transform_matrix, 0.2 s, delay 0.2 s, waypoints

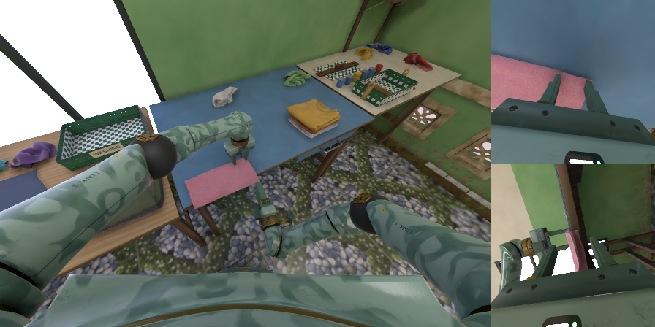R 434 -51 775, 97 25 -2, -2 0 -100, 62. L 567 25 798, 4 2 -100, 49 -87 0, 44. Base. Head 0 54. Camera 136 0 1370, 58 0 -81, 0 -100 0
right matrix: 0.253 -0.018 0.967 0.434 -0.967 0.000 0.253 -0.051 -0.005 -1.000 -0.017 0.775; gripper: 0.062
left matrix: 0.872 0.488 0.042 0.567 0.488 -0.873 0.024 0.025 0.049 -0.001 -0.999 0.798; gripper: 0.044
base: 0.000 0.000 0.000
head: 0.001 0.949

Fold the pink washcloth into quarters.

right matrix: 0.253 -0.018 0.967 0.434 -0.968 0.000 0.253 -0.051 -0.004 -1.000 -0.018 0.775
left matrix: 0.871 0.488 0.050 0.565 0.487 -0.873 0.030 0.028 0.058 -0.001 -0.998 0.795; gripper: 0.034
